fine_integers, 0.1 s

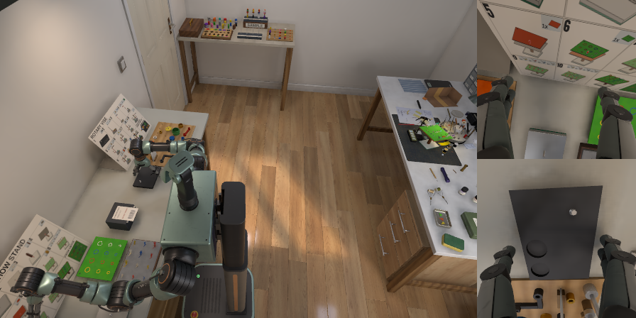R 427 -497 34, 0 -1 -100, 99 -12 0, 126, tips 0 -75 146, 12 75 147, -12 74 147. L 654 237 148, 29 0 -96, 0 -100 0, 126, tips 0 75 145, 12 -74 147, -12 -74 147. Base. Camera -131 568 1384, 1 -66 -75, -100 -1 0
42677,-49702,3385,23413,20786,-151,12610,0,-7467,14563,1152,7458,14687,-1151,7442,14693,65447,23689,14830,-31062,-13,-4664,12610,0,7514,14544,1151,-7409,14653,-1152,-7409,14653,0,0,0

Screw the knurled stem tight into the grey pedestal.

42747,-50977,6204,22819,20258,-1176,12610,0,-7498,14534,1152,7438,14701,-1152,7421,14706,65418,23712,14863,-31061,-14,-4671,12610,0,7516,14544,1151,-7410,14652,-1152,-7410,14652,6,8,2
